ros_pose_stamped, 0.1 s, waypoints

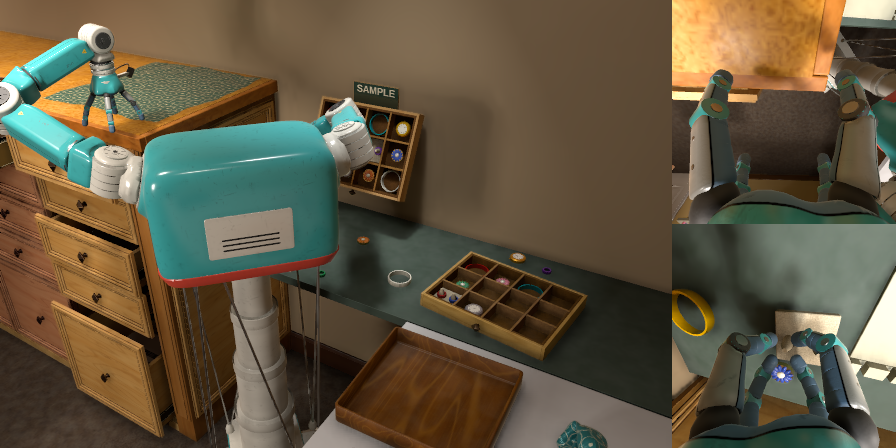R 502 -173 40, 17 -16 -97, -4 99 -17, 25, tips 0 -19 123, 20 0 123, 0 19 123, -19 0 123. L 386 290 461, 0 0 -100, 0 -100 0, 126, tips 0 73 123, 73 0 123, 0 -73 123, -73 0 123. Base. Camera -1274 100 1021, 84 -21 -50, -26 -97 -2
right_pose: {position: {x: 0.5022, y: -0.1726, z: 0.0397}, orientation: {x: -0.025, y: 0.993, z: -0.081, w: 0.083}}
right_gripper: {position: 0.0251}
right_thumb: {thumb_x: 0.0000, thumb_y: -0.0190, thumb_z: 0.1231}
right_index: {index_x: 0.0196, index_y: 0.0000, index_z: 0.1234}
right_middle: {middle_x: 0.0000, middle_y: 0.0194, middle_z: 0.1233}
right_ring: {ring_x: -0.0193, ring_y: 0.0000, ring_z: 0.1235}
left_pose: {position: {x: 0.3858, y: 0.2898, z: 0.4612}, orientation: {x: 1.000, y: 0.000, z: -0.001, w: 0.000}}
left_gripper: {position: 0.1261}
left_thumb: {thumb_x: 0.0000, thumb_y: 0.0727, thumb_z: 0.1231}
left_index: {index_x: 0.0728, index_y: 0.0000, index_z: 0.1231}
left_middle: {middle_x: 0.0000, middle_y: -0.0728, middle_z: 0.1231}
left_ring: {ring_x: -0.0728, ring_y: 0.0000, ring_z: 0.1231}
base: {forward: 0.0000, left: 0.0000, turn_left: 0.000}

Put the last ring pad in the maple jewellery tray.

right_pose: {position: {x: 0.5021, y: -0.1721, z: 0.0291}, orientation: {x: -0.024, y: 0.993, z: -0.080, w: 0.084}}
right_gripper: {position: 0.0252}
right_thumb: {thumb_x: 0.0000, thumb_y: -0.0191, thumb_z: 0.1231}
right_index: {index_x: 0.0195, index_y: 0.0000, index_z: 0.1229}
right_middle: {middle_x: 0.0000, middle_y: 0.0195, middle_z: 0.1228}
right_ring: {ring_x: -0.0196, ring_y: 0.0000, ring_z: 0.1228}
left_pose: {position: {x: 0.3853, y: 0.2908, z: 0.4612}, orientation: {x: 1.000, y: 0.000, z: 0.000, w: 0.000}}
base: {forward: -0.0002, left: 0.0000, turn_left: -0.001}
